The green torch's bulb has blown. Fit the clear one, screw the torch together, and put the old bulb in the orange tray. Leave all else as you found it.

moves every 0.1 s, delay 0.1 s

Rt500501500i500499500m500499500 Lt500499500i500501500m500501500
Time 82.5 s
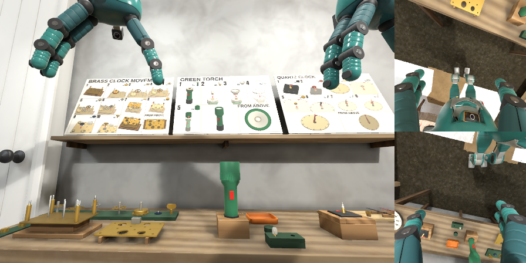C490 R560474302501600500403501477126t500425646i512574647m488574647e620435265 L467465310500600500597500523126t500575645i512426647m488426647e408441279 E486490

R500500501t500509500i500491500m500491500 L500503501500512500500t500491500i500509500m500509500e499495497
R500500502t500512500i500488500m500488500 L500507501500530500500t500488500i500512500m500512500e496489492
R499500502t500511500i500489500m500489500 L500509501500541500500t500489500i500511500m500511500e495486489
Rt500508499i500490499m500490499 L499509502500544500500t500491500i500511500m500511500e496484488
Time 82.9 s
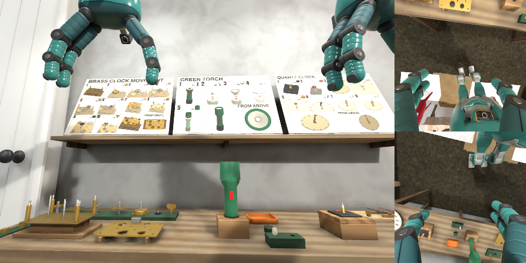C490 R560474302501600500403501477112t500435646i512564647m488564647e620435265 L467468310500600500600500494113t500566646i512436647m488436647e407439277 E486490

Rt500507500i500489500m500489500 L499509502500544500500t500493500i500511500m500511500e497486489
Rt500506500i500489500m500489500 L500509502500544500500t500494500i500511500m500511500e497494494
Rt500506500i500488500m500488500 L500510503500544500500t500494500i500511500m500511500e498505502
Rt500507500i500490500m500490500 L500510503500544499500t500494500i500504500m500504500e498503501
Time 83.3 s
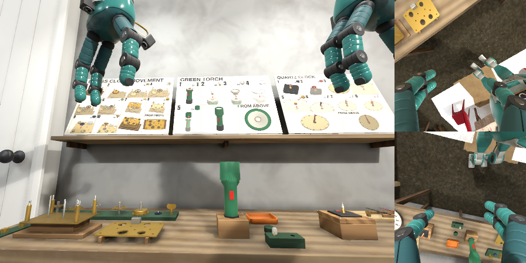C490 R559474303501600500403501477092t500443646i512552647m488552647e620434265 L467472311500600500574500433092t500557646i512448647m488448647e406434273 E486490

Rt500508500i500496500m500496500 L500510502500544500500t500493500i500504500m500504500e497505501
Rt500508500i500496500m500496500 L499509502500545500500t500497500i500500499m500500499e497510504
Ri500500499m500500499 L499510502500545500500t500494501i500509500m500509500e498512506
Rt500505500i500492499m500492499 L500510502500544500500t500499500i500502500m500502500e498507503
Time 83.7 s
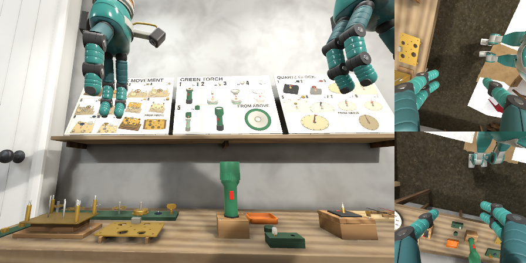C490 R559474303501600500403501477078t500450646i512545647m488545647e620434265 L467476312500600500523500403082t500551646i512452647m488452647e405437275 E486490

Rt500501500i500499500m500499500 L500510502500544500500t500498499e499504502
Rt500503500 L500510502500544500500t500487499i500508500m500508500e500507504
Rt500511499i500493500m500493500 L500510502500544500500t500498499i500498500m500498500e499511505
Rt500502500i500501500m500501500 L500510502500544500500e499513506
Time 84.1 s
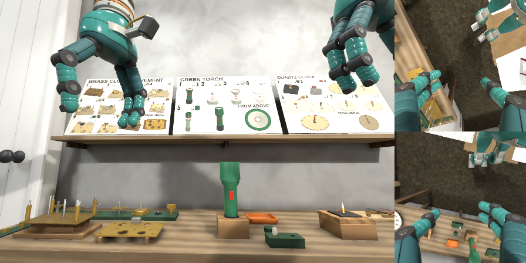C490 R559474303501600500403501477071t500454646i512542646m488542646e620434265 L467480313500600500458500409074t500547646i512456647m488456647e404440276 E486490

L500507502500532500500t500505500e499509504
L500503501500514500500
hold
hold
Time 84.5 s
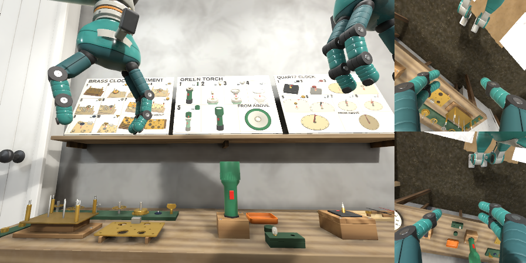C490 R559474303501600500403501477068t500457646i512542646m488542646e620434265 L467483314500600500422500438075t500547645i512454647m488454647e403444278 E486490

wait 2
R501500501
R502500502500501501500
R503501503500503503500e505506500
R504501504500503503500
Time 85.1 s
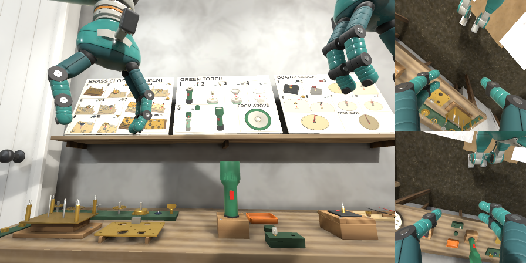C490 R560474303500600500402500478069t500456646i512542646m488542646e620435265 L467483313500600500422500438076t500547646i512454647m488454647e404444278 E486490

R505501504500503504500e507509500 L500500500
R505502505500504505500e508513501
R505503507500505505500e508514503
R504504508499505506500e508516504
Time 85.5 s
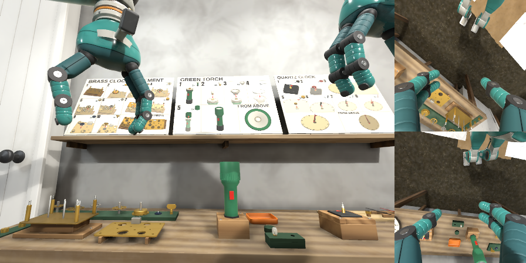C490 R562475305493600500402493484069t500456646i512542646m488542646e624439265 L467483313500600500422500438076t500547646i512454647m488454647e403444278 E486490

R503505508499504506500e507517506
R501506509499504506500e506519509
R499507509498503506500e505519511
R496508510498503506500e503519514
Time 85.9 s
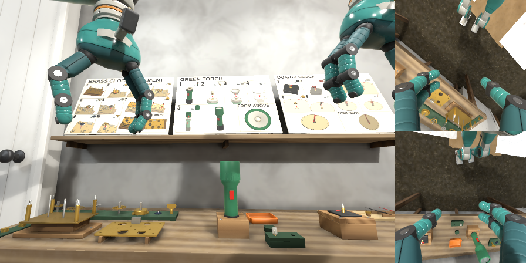C490 R562477309483599499402483490069t500456646i512542646m488542646e627447268 L467483313500600500422500438076t500547646i512454647m488454647e403444278 E486490

R492508511497502506500e501519517
R488508510497501506500e498518519
R485508510497500505500e495517521
R482508510497499503500e491513524
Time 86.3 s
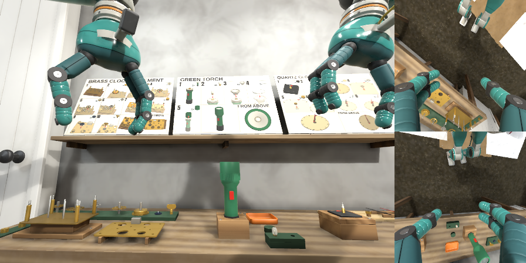C490 R558481313474597495404474494069t500456646i512542646m488542646e627456275 L467483313500600500422500437076t500547646i512454647m488454647e403444278 E486490

R479506509498498502500e488511526
R476505508498497501500e486509526
R474505506498497500500e483503525
R473504505499496499500e480499525
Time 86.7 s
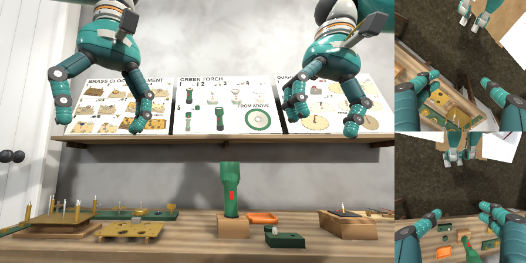C490 R548483317472596490405472491069t500456646i512542646m488542646e622461287 L467483314500600500422500438076t500547646i512454647m488454647e403444278 E486490

R472502504500496497500e479496524
R473501502500496496500e476492523
R474500501501496496500e476488519
R475499500502497495500e477486516
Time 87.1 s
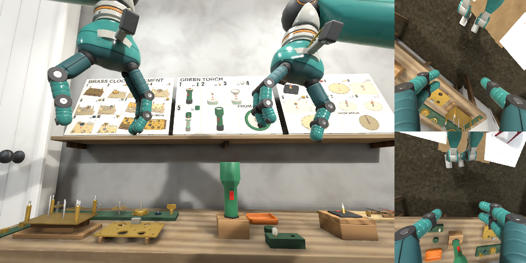C490 R536484319478597488404477485069t500456646i512542646m488542646e613459298 L467483313500600500422500438076t500547646i512454647m488454647e404444278 E486490

R477499500503497494500e477484514
R480498499503497494500e478485512
R482498499503498494500e480485509
R484498499504498494500e480484507
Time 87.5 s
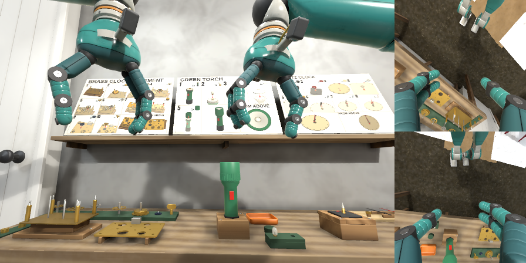C490 R526484318488599491403486480069t500456646i512542646m488542646e602453304 L467483313500600500422500437076t500547646i512454647m488454647e404444278 E486490

R487498499504499495500e483486505
R490498499504499495500e485486503
R492498499503499496500e488487501
R493498499503500497500e490490501
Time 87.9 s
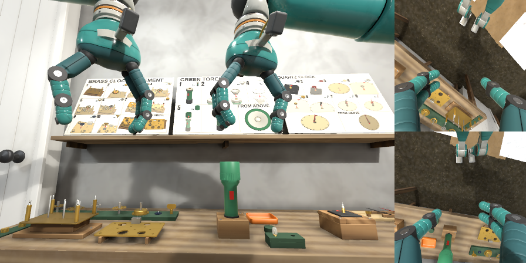C490 R522483318496600497403495478069t500456646i512542646m488542646e595446307 L467483313500600500422500437076t500547646i512454647m488454647e404444278 E486490

R495499500502500497500e493493501
R497499500
hold
R500500500501500500500
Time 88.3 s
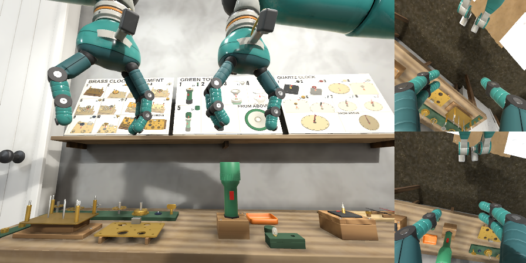C490 R519482318500600499403500477069t500456646i512542646m488542646e591443307 L467483313500600500422500437076t500547646i512454647m488454647e403444278 E486490

hold
hold
B501500499
B506497496
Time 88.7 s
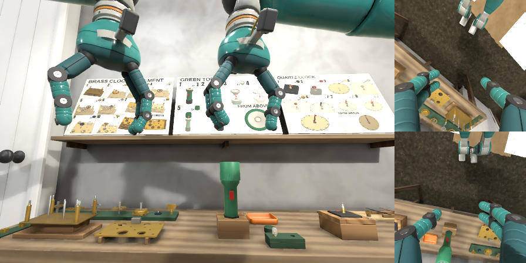C490 R519482318500600500403500477069t500456646i512542646m488542646e591443307 L467483313500600500422500438076t500547646i512454647m488454647e403444278 E486490

B516492491
B528486484
B538481478
B545477474
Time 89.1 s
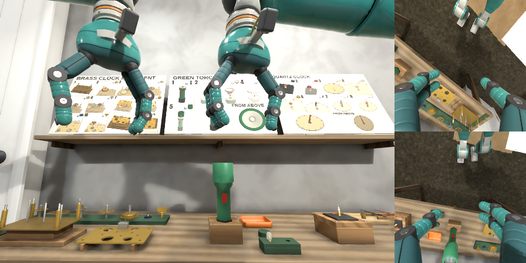C490 R519482318500600501403500477069t500456646i512542646m488542646e590443306 L467483313500600500422500438076t500547646i512454647m488454647e402444275 E486490

B550474471
B554472468
B556470466
B556471467
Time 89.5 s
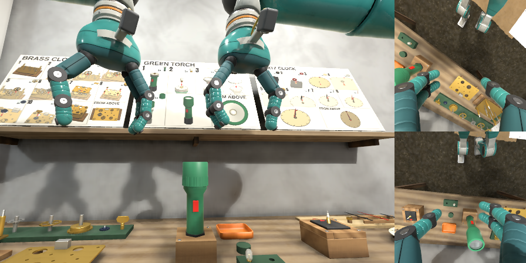C490 R519482318500600500403500477069t500456646i512542646m488542646e589443305 L467483313500600500422500438076t500547646i512454647m488454647e402444273 E486490

B553473469
B548475471
B542478475
B534483480
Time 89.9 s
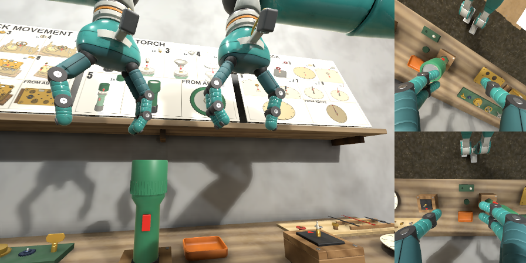C490 R519482318500600500403500477069t500456646i512542646m488542646e590443305 L467483313500600500422500438076t500547646i512454647m488454647e402444274 E486490

B524488485
B514493491
hold
hold
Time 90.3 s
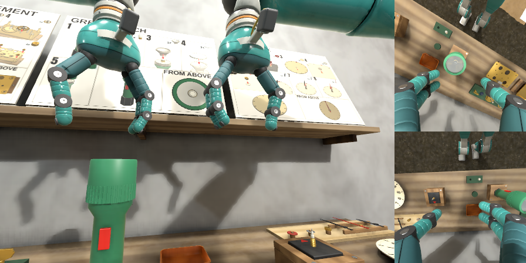C490 R519482318500600500403500477069t500456646i512542646m488542646e591443306 L467483313500600500422500438076t500547646i512454647m488454647e403444277 E486490

hold
hold
hold
hold
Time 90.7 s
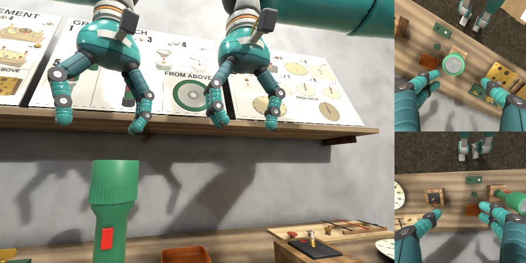C490 R519482318500600500403500477069t500456646i512542646m488542646e591443307 L467483313500600500422500438076t500547646i512454647m488454647e403444278 E486490

hold
E500501
E508514
E523541
E540570
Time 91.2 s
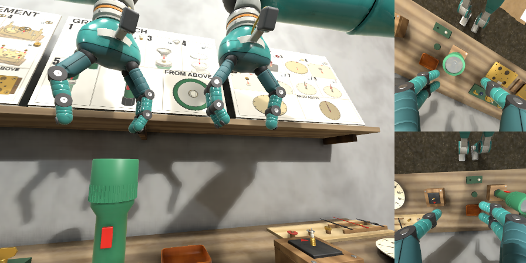C491 R520482318500600500403500478069t500456646i512542646m488542646e592443306 L467483314500600500422500438076t500547646i512454647m488454647e404444278 E487490

E549585
E545578
E529552
hold
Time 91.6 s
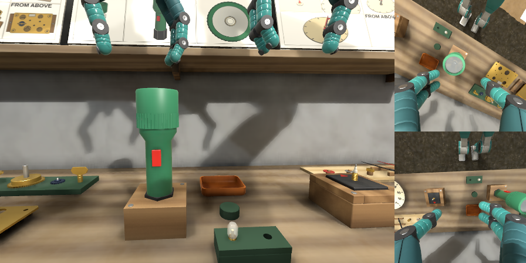C509 R536475311500600500400500496069t500456646i512542646m488542646e604436287 L483476316500600500412500453076t500547646i512454647m488454647e414437293 E497509

hold
hold
hold
hold
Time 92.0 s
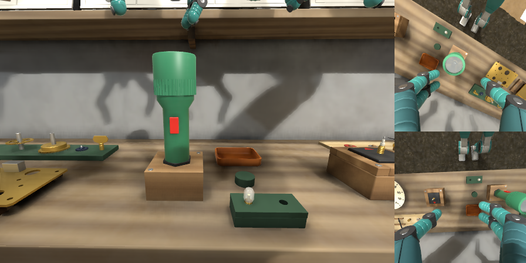C514 R540473309500600500400500501069t500456646i512542646m488542646e607434281 L487474317500600500409500458076t500547646i512454647m488454647e417435297 E500514

hold
L504508499
L508516498
L510521498500501500500
L511523498500501500500
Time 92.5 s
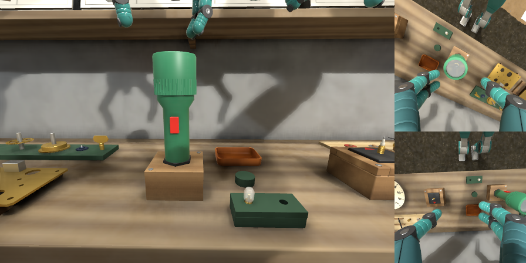C514 R540473309500600500400500501069t500456646i512542646m488542646e607434281 L490478316500600500409500458076t500547646i512454647m488454647e418436298 E500514

L508523498
L504521499
L501518500
L500515500
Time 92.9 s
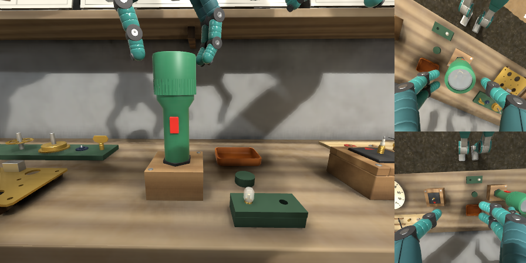C514 R540473309500600500400500501069t500456646i512542646m488542646e607434281 L492488316500600500409500459076t500547646i512454647m488454647e420441300 E500514

L500509500
hold
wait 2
Lt500492500i500508500m500508500
Lt500488500i500512500m500512500
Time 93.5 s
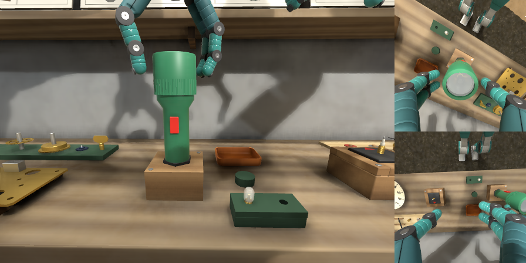C514 R540473309500600500400500501069t500456646i512542646m488542646e607434281 L492491316500600500409500459076t500547646i512454647m488454647e420443301 E500514

Lt500488500i500512500m500512500
Lt500499500i500501500m500501500
Lt500494499i500504499m500504499
Lt500486497i500510498m500509498
Lt500476494i500518496m500518496
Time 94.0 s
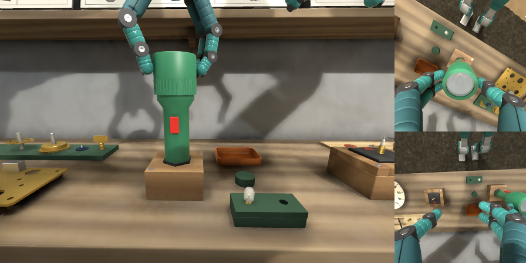C514 R540473309500600500400500501069t500456646i512542646m488542646e607434281 L492491316500600500409500459057t500538646i512463647m488464647e420443301 E500514

hold
L500500500500487500500t500477494i500519496m500518496e501493498
L500499500500464500500m500518497
L501499500500448500500i500518497m500517497
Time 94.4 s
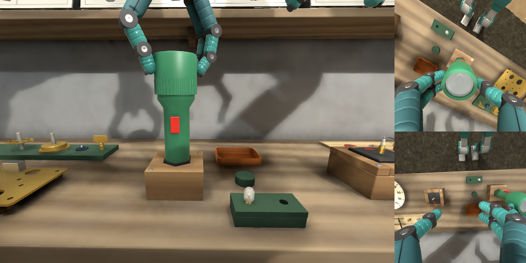C514 R540473309500600500400500501069t500456646i512542646m488542646e607434281 L492491316500600500410500456052t500534645i512466646m488466646e420442300 E500514

L501499500500442500500
L501499500501441500500e501488496
L501499500501441500500
L501499500500442500500
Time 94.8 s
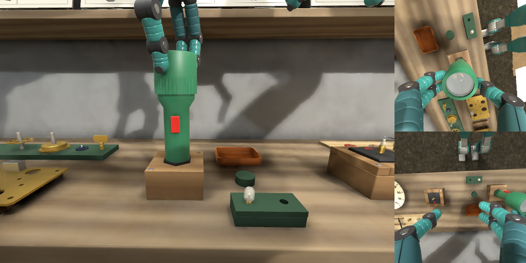C514 R540473309500600500400500501069t500456646i512542646m488542646e607434281 L492491316500600500477500403051t500535645i512466646m488467646e420438299 E500514

L501500501500442500500e500488495
L501500501500442500500
L501499501501442500500
L501500501501442500500e502488495
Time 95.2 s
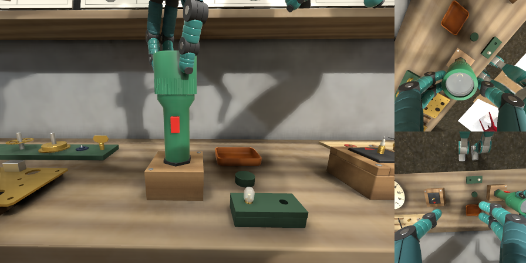C514 R540473309500600500400500501069t500456646i512542646m488542646e607434282 L493491316500600500561500420051t500535645i512466646m488467646e420433297 E500514

L501500501500442500500
L500500502500442500500
L500500502500442500500e502486493
L500500502501441500500
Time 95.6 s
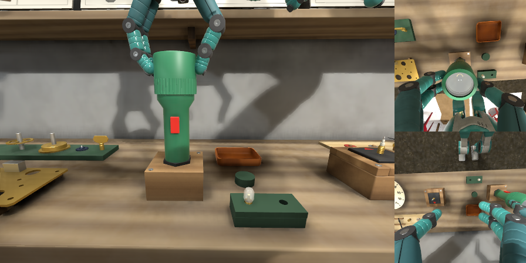C514 R540473309500600500400500501069t500456646i512542646m488542646e607434281 L493491316500600500600500496051t500535645i512466646m488467646e421429295 E500514

L500500501501442500500
L500500501500442500500
L500500501500442500500e504486492
L499500501501443500500
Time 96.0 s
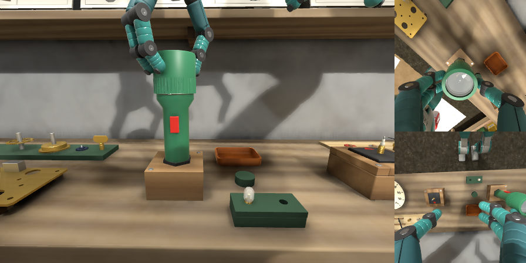C514 R540473309500600500400500501069t500456646i512542646m488542646e607434281 L493491316500600500566500575051t500535645i512466646m488467646e422423293 E500514

L499500500501442500500
L500500500500442500500e505485491
L500500500500442500500
L499500500500442500500
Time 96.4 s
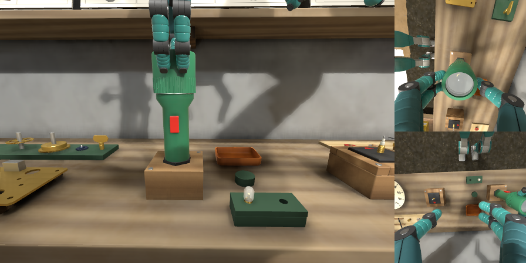C514 R540473309500600500400500501069t500456646i512542646m488542646e607434281 L493491316500600500484500599051t500535645i512466647m488467646e425417289 E500514

L499500500500442500500
L500500500501455500500e508486490
L500500500501479500500
L500500500500495500500
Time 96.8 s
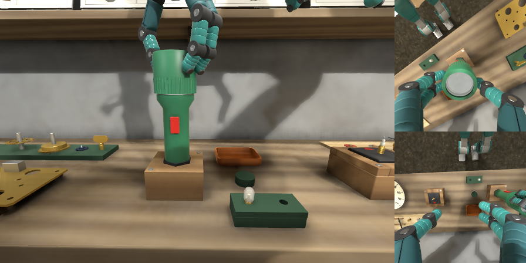C514 R540473309500600500400500501069t500456646i512542646m488542646e607434281 L493491316500600500418500557051t500535645i512466646m488467646e428411285 E500514

hold
L500500500
Lt500488498i500509499m500508499
L500500500500501500500t500499500i500501500m500501500e498503502
Lt500502500i500499500m500499500e496506504
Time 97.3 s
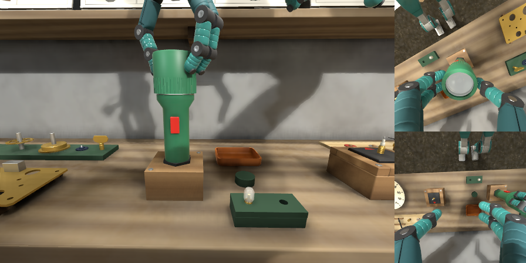C514 R540473309500600500400500501069t500456646i512542646m488542646e607434281 L492491316500600500415500553051t500535645i512466647m488467646e428411284 E500514

L500500500500502501500t500502500i500497500m500497500
L500500500500504501500t500503500i500496500m500496500e497506504
L500500500500504500500t500506500i500493500m500493500e495508506
L499500500500516500500t500507500i500495500e492513509
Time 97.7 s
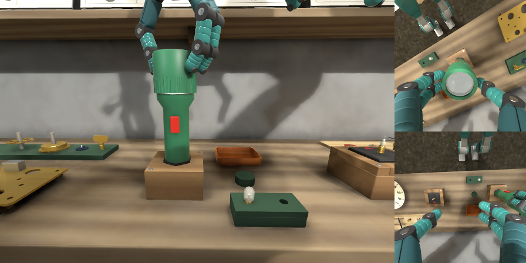C514 R540473309500600500400500501069t500456646i512542646m488542646e607434282 L493491316500600500417500556057t500538645i512463647m488464646e427413286 E500514

L500500500500538500500t500504500
L500501501500552500500
L500500501500556500500
L501500500500557500500
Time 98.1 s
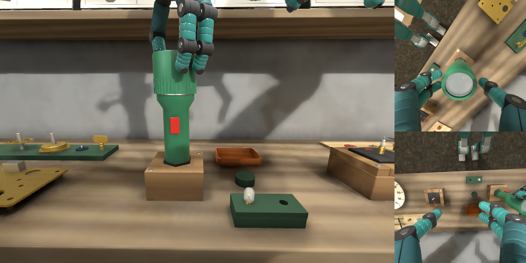C514 R540473309500600500400500501069t500456646i512542646m488542646e607434281 L492491316500600500454500589068t500543645i512459647m488458646e423419290 E500514

L501500500500557500500e497511506
L500500500500557500500
L500500500500558500500
L500501499499557500500
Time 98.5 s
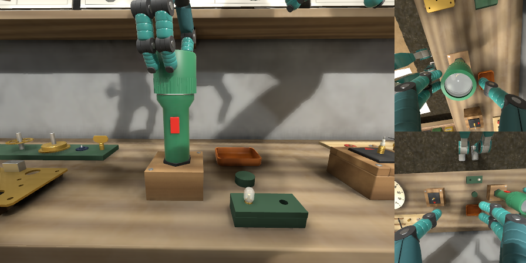C514 R540473309500600500400500501069t500456646i512542646m488542646e607434281 L493491316500600500538500593068t500543645i512459647m488458646e421425293 E500514

L500501499500557500500e498510505
L501500500500557500500
L501499500500558500500
L500501499500557500500
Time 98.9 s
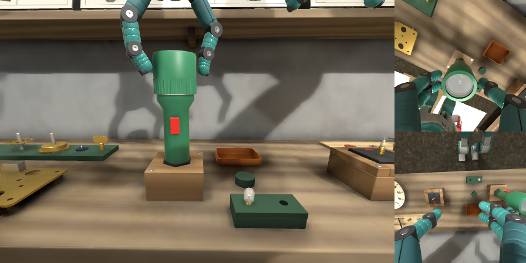C514 R540473309500600500400500501069t500456646i512542646m488542646e607434281 L493491316500600500595500531068t500543645i512459647m488458646e420430296 E500514

L499501499500557500500e499510504
L500500500500558500500e500505502
L500499500500557500500e499503501
L500500500500557500500
